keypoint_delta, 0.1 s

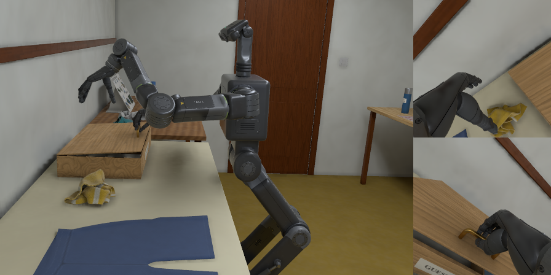R -310 465 2000, -44 90 -3, -90 -44 -7, 6, tips 16 36 124, 22 56 126, 4 57 125, -12 57 122, -27 53 109. L -407 267 1604, 0 100 0, 100 0 7, 96, tips 15 12 123, 21 -106 124, 4 -106 125, -13 -107 122, -28 -104 102. Base. Camera 1447, 1 24 97, 100 -5 0

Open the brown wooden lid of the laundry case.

R497484500497498500507504501t503528488i498483493m501493497r501495498l500500500 L500500500
